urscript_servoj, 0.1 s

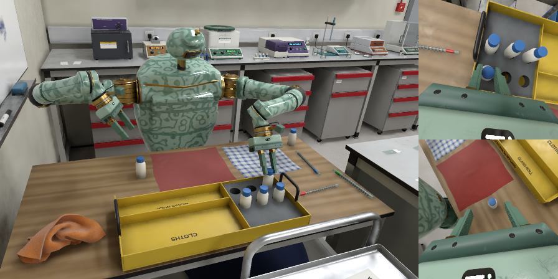R joints 116 90 -73 134 -85 90 -48, 396 -260 985, 19 54 -82, 94 -35 -1, 71. L joints 111 45 -91 109 -145 91 41, 638 195 895, 57 0 -82, 1 -100 0, 26. Torso joints 168. Base. Camera 1433 -330 1462, -84 31 -44, 32 95 5
servoj([2.0299, 1.5691, -1.2766, 2.3463, -1.4788, 1.5759, -0.8404]) # right
rq_move(90) # right
servoj([1.9408, 0.7812, -1.5873, 1.8976, -2.5383, 1.5904, 0.7156]) # left
rq_move(195) # left
set_torso([0.168])
set_base([0.000, 0.000, 0.0000])

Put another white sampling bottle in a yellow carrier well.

servoj([1.9282, 0.7832, -1.5902, 1.9017, -2.5485, 1.5820, 0.7254]) # left
rq_move(201) # left
